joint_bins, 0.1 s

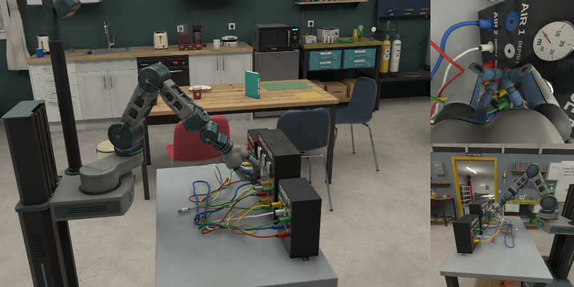R joints -50 77 25 118 -21 -2 21, 660 16 150, 68 6 -73, 56 -68 47, 1, tips 0 -12 154, 9 0 153, 0 8 153, -25 0 160. Torso joints 589. Base. Camera 348 -1524 862, 9 93 -35, 99 -11 -3

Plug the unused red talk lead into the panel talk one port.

126 131 126 133 129 125 128 0 128 128 128 128 128 128 128 128 128 128 128 128 128 128 128 128
